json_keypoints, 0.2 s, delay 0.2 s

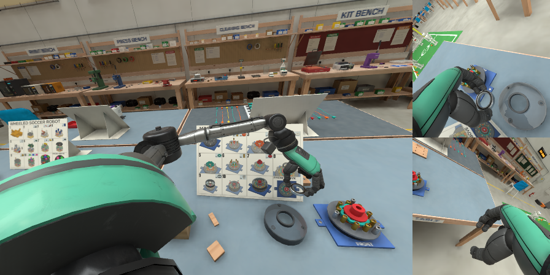R 479 -351 1114, 16 6 -99, 92 34 17, 39, tips 15 20 125, 24 73 125, 6 74 126, -10 40 66, -21 39 60. L 499 197 946, -1 -1 -100, -32 95 0, 37, tips 15 -20 124, 24 -72 126, 7 -73 125, -10 -43 56, -22 -42 51. Base. Head 55 26. Camera 102 75 1338, 46 73 -50, 81 -57 -9
{"right": {"points": [459.7, -358.1, 1231.9, 452.1, -361.3, 1108.7, 506.1, -341.2, 1118.7], "thumb": [14.7, 20.1, 124.5], "index": [24.0, 73.3, 125.3], "middle": [5.9, 73.9, 125.8], "ring": [-9.7, 40.2, 65.9], "little": [-21.1, 38.7, 59.7]}, "left": {"points": [501.0, 197.9, 1066.2, 490.3, 224.2, 946.1, 508.6, 170.3, 946.2], "thumb": [15.3, -20.3, 124.3], "index": [24.0, -71.9, 125.5], "middle": [6.8, -72.6, 125.2], "ring": [-9.7, -43.0, 55.7], "little": [-22.2, -42.1, 50.5]}, "base": [0.0, 0.0, 0.000], "head": [0.959, 0.459]}

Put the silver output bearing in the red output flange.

{"right": {"points": [459.5, -358.2, 1231.9, 451.6, -361.3, 1108.6, 506.1, -341.1, 1118.7], "thumb": [14.6, 20.2, 124.5], "middle": [5.9, 74.3, 125.8], "ring": [-9.8, 40.2, 65.9], "little": [-20.8, 38.6, 59.7]}, "left": {"points": [579.4, 109.8, 1052.5, 574.8, 130.2, 932.4, 584.2, 89.3, 932.5], "thumb": [16.2, -31.9, 122.3], "index": [23.6, -65.6, 124.5], "middle": [6.5, -66.9, 123.8], "ring": [-9.8, -43.2, 55.7], "little": [-21.6, -41.3, 51.0]}, "base": [0.0, 0.2, 0.000]}
